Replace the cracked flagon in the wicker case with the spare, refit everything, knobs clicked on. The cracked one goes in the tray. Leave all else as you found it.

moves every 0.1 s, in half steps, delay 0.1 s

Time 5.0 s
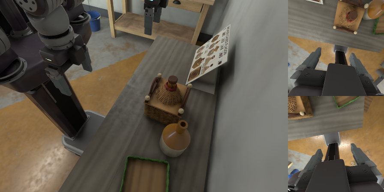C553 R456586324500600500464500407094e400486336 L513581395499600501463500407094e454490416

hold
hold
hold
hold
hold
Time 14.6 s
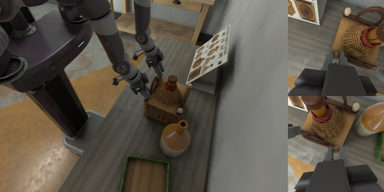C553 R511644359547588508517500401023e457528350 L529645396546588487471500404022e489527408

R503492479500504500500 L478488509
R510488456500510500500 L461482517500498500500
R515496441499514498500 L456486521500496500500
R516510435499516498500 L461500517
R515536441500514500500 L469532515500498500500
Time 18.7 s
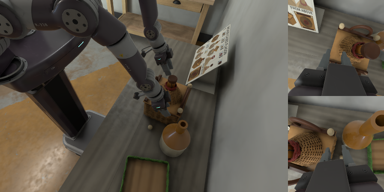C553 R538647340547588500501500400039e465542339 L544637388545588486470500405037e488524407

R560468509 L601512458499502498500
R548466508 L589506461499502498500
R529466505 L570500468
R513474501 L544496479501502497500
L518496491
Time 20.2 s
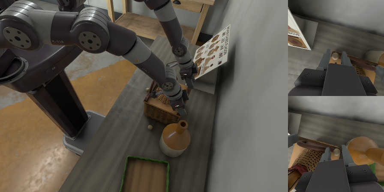C553 R551649341547588501501501400039e469555340 L569648378545588485468501405037e497546403

R497508499
L497500499
hold
R497498499499500498462 L497496499500500500463
L497496499
R496498500500500500500
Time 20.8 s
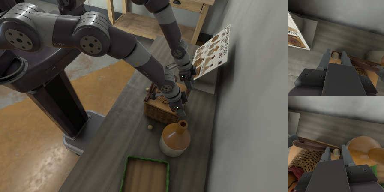C553 R552650341548588501502500400023e469556340 L569650378545588485468501405023e498548402

hold
L497494499
L497486499
R496494500 L497476499
R496486500 L497470499
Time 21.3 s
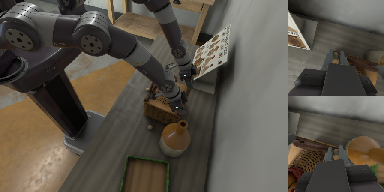C553 R552650341548588501501500400023e469556340 L569647378545588485468501405023e497546403

R496476500 L497476499
R497468499
R497476499
R497488499
hold
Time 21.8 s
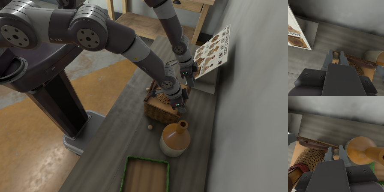C553 R551645341548588501501500400023e468551340 L569645378545588485468501405023e497544403

hold
hold
R497496499
hold
R497496499 L496496500
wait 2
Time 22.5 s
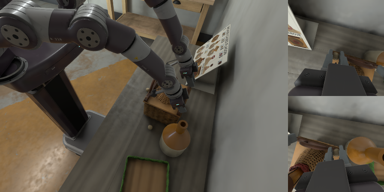C553 R551645341548588501501500400023e468551340 L568644379545588485468501405023e497543403

hold
R480494487500502500500 L498496515500496500500
R457490473500504500500 L498496534500492500500
R435488461500508500500 L500496552500490500500
R421488453500510500500 L501498561499488498500
R417496451501510502500 L501516561500488500500
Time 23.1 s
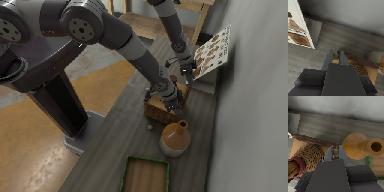C553 R540643334549587499496501400023e465540336 L569644388546588488474500403023e497542408

R421510450499510503500 L501536558500490500500
R435538456499508503500 L502558548500492500500
R446564463500508500500 L502574541500492500500
R461584472500506500500 L502582537501492497500
R472594482500504500500 L499582532501494497500
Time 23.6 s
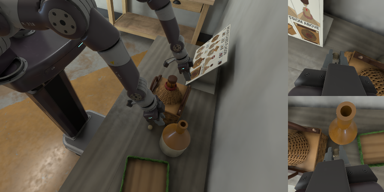C553 R525653324548588495489500401023e464543330 L570659400546588491482500402023e501555413

R479596489 L498582527
R487596494 L498582523500496500500
R493592497 L497576518
R494584499 L497564514501498497500
R496564500 L496544509501498497500
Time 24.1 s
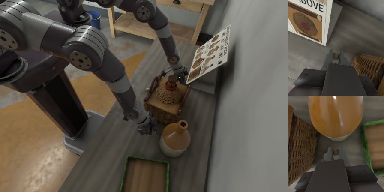C553 R521681322547588495488500401023e466566329 L571682406547588494486500401023e501576416

R497542499 L498526504
R497526499 L497518499
R497520499 L497516499
R498510501 L497508499
hold
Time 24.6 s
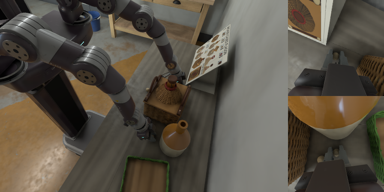C553 R521689322548588495488500401023e466574329 L571688407547588494486500401023e500583417

hold
L497498499500500500500
R499498498500500500516 L497498499500500500515
hold
hold
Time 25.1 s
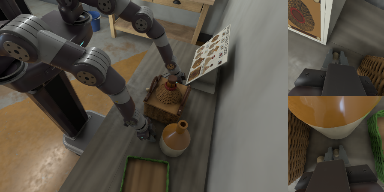C553 R521689322547588494488500401023e466574329 L570688407547588494486500401038e500583417

hold
hold
hold
R498498501
hold
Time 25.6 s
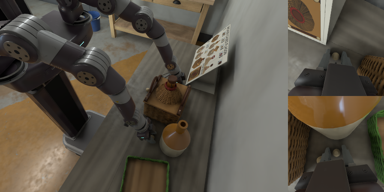C553 R521689322547588494488500401039e466574329 L570688407547588494486500401038e500583417

L497492499
R497490499 L496470498
R497480499 L495442496e516436495
R494470499 L491414489500502500500
R493466500 L486394485500504500500
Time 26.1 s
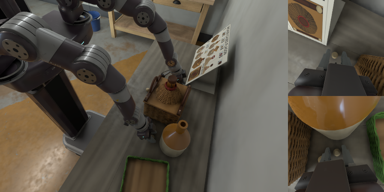C553 R521686322548588494488500401039e466571329 L570678406548588493486500401038e502570416

R488460500 L484384482
R487456501 L484384482501504502500
R488456500 L482386478501504502500
R489464502 L480388475501504502500
R491472501 L476388470500506500500
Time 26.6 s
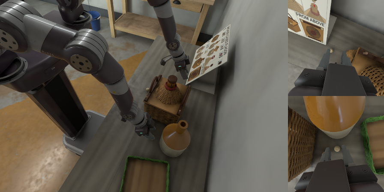C553 R519675323548588494488500401039e465560329 L565648401548588491482500402038e498540414

R493482500 L471392466501508502500
R494490499 L463398457501510502500
R497494499500502500500 L453408447501512502500
L440426431500516500500
L431446421501520502500
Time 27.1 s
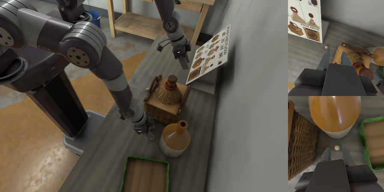C553 R518673323547588494487500401039e465557329 L555623389547587487472501404038e486518409

L427466414499522503500
L425480410498522501522
L433490424498520501500
L449494442501516502500
L470496464
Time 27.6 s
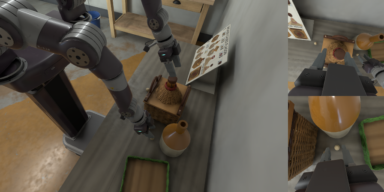C553 R518673323547588494487500401039e465557329 L538618370543588479455501411060e476511401

hold
hold
hold
hold
L494498499
R498500501
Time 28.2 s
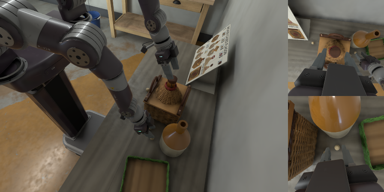C553 R518673323547588494487500401039e465557329 L537618369542588478454500411060e476511400

hold
hold
hold
L505514497
L513530494
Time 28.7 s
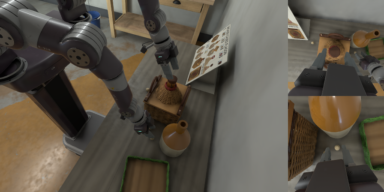C553 R518673323548588494487500401039e465557330 L537619368542588478454500411060e477512400

L511534495
L503530498499500498500
L498526501
L496522500
L497512499
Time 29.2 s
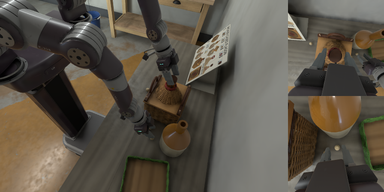C553 R518673323547588494487500401039e465557330 L539627368543588478454500411060e481518398

L497504499
hold
L498498501500500500460
L498496501500500500460
L498498501500500500460
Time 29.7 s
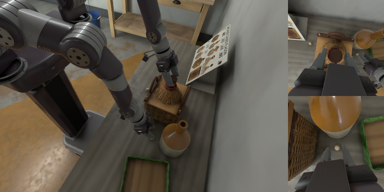C553 R518673323547588494487500401039e465557330 L539628368543588478454500411060e481519398

L497498499
Le476520510
L497498499500500500460
L497498499500500500490e480516510
L497498499500500500490e480516510
L497498499500500500490e480516510
Le480516510
Le480516510
Le480516510
Le480516510
Le480516510
Le480516510
Le480516510
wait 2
L497474499
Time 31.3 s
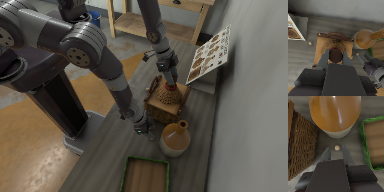C553 R518673323547588494487500401039e465557330 L539628368542588478454500411042e481519398

L497454499
L496452500
L493466500
L478494509
L459518521
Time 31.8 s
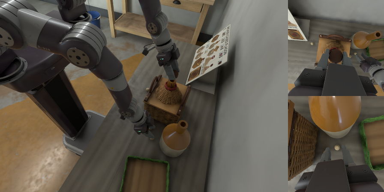C553 R518673323548588494487500401039e465557330 L537620369542588478454500411042e477513400

L434524534
L413518543
L406518545
L409528543
L423550539
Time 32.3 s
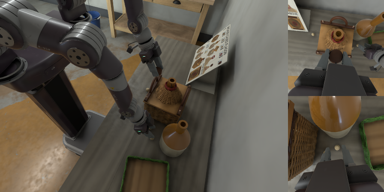C553 R518673323548588494487500401039e465557330 L517627379543588478454500411042e473510402

L439570531
L457588522
L469596515502498499500e551592472
L482600509e553602471
L490600504
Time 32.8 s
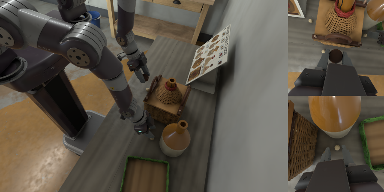C553 R518673323548588494487500401039e465557329 L507650385543588479455500411042e484531397

L497602499
L501600497
L503596498
L503588498
L502568499
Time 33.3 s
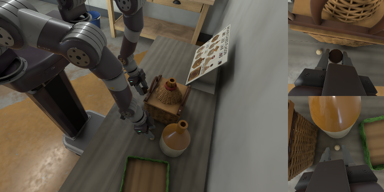C553 R518673323548588494487500401039e465557330 L508677384543588479455500411042e490558394

L501542497
L499528498
L500520500
L500510500
hold
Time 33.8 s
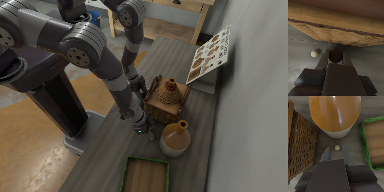C553 R518673323547588494487500401039e465557330 L508685384543588479455500411042e490566394

hold
hold
hold
L500498500
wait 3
L498498501500502500517
hold
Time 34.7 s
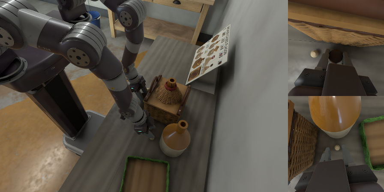C553 R518673323547588494487500401039e465557330 L508685384543588478455500411044e490566394

hold
hold
R498494504499494503516 L497488499500502500500
R499488510495484508500 L492466498503506501500
R500484514492478510500 L483448496507514500500
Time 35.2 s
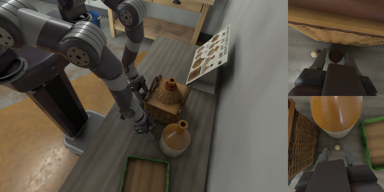C553 R518672324545589496495498400055e465556330 L507681384542588478451501413059e490563394

R497484518492476510500 L476440492512524500500
R497482518492476510500 L469436489514532500500
R499482517493476511500 L469434489515534502500
R499482517491476513500 L472432489515534502500
R499484517493476511500 L476434492515534502500
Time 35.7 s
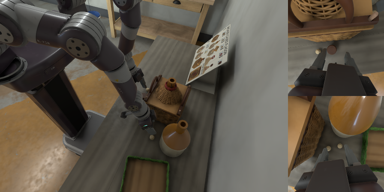C553 R518668328537593498516491402055e466552332 L501665382536591479431511429059e486544391

R499484517492476510500 L481438493515532502500
R498486515494478509500 L486446497514530500500
R498486515496480509500 L490450499513528501500
R496486517496478509500 L496448500514530503500
R497482518496476509500 L501444502517532504500
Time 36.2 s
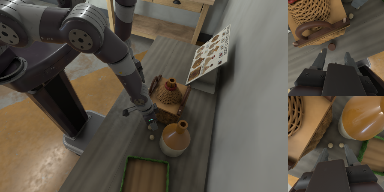C553 R518665332529596499536488408055e467549335 L497651381529594482414518453059e480528392

R499482517495474510500 L510446505517532504500
R499482517495474510500 L518450510517532504500
R499482517495474510500 L532454513518534505500
R499482517495474510500 L544458517516532507500
R499484517495474510500e511492510 L564466526516530507500e501484521
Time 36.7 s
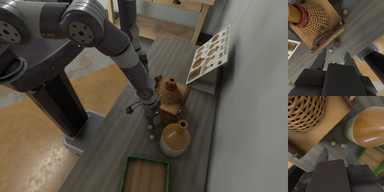C553 R519660337519598500561488421055e467546338 L506637385520597489403519487059e477515399

R499484517496476509500 L577476532515530509500
R498484515497476511500 L585488537514532510500
R498482515497474511500 L587500537513532509500
R499482517497474511500 L583516535513534509500
R498482515497474511500 L574530531511534510500
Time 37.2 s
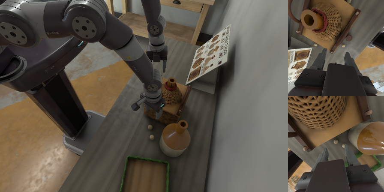C553 R519656341510600500577493436055e468545340 L526636393510599496402510515059e486520407

R498482515499474510500 L566544527508534509500
R498482515499474510500 L560554524505534508495
R496484517499474510500 L548554520504528507500
R497484514498476508500 L534546516503522505500
R498488508499486506500 L516526507501512502500
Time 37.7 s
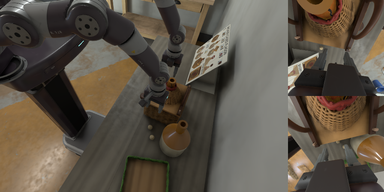C553 R519651346500600500591500458055e468545343 L542650399499600500410499543054e497539410

R497494502 L503510501
hold
hold
hold
hold
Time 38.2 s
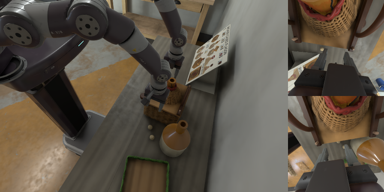C553 R519651346500600500591500458055e468546343 L542651399500600500410500543054e498540410

R502512499 L506510498
R503526498 L512524500
R502530499 L507530500
R500526500 L502524499
R498514504 L497514495
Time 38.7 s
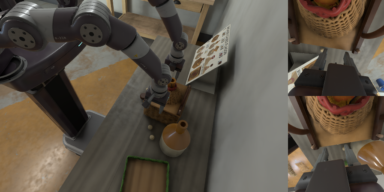C553 R520657346499600500591501458055e469552343 L544656399500600500410500543054e499546410

R500504507 L495506492
R500500507 L494498490
R502498506 L494496490
R502488506 L494488490500502500500
R502478506502498499500 L494478490
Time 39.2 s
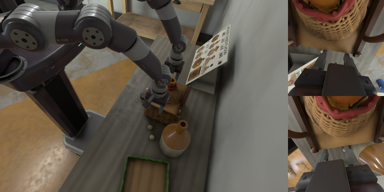C553 R520657347499600499591501458055e469553344 L544656398500600501410500543054e499547409

R503464508 L495466492
R503458508 L492460491
R503456508 L492458491
R503456508 L492458491
R504456507 L495460492
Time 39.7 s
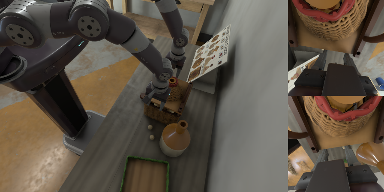C553 R520648347499600499591501458055e468545344 L544646398501600501410500543054e497539409

R504460507 L495462492
R503472505 L494476490
R502486506
hold
hold
R502478506 L492480491
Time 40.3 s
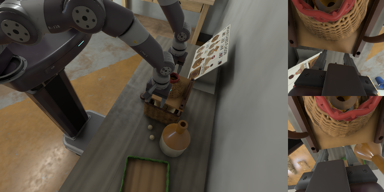C553 R520644347498600499591501458055e467542344 L544643398500600501410500543054e496536409

R502462506 L491466489
R498454504 L488458489
R494456502 L484458486
R490456499 L480458484
R486458497 L477460482
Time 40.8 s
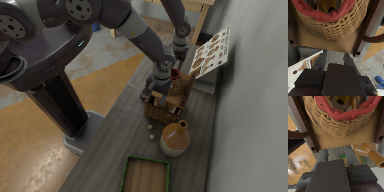C553 R519636346499600499591501458055e464533343 L542635397501600501410500543054e493528409

R482460495 L472462478
R476462492 L468464475
R469462489 L461466472
R463466486 L455468469
R459470483 L450472465
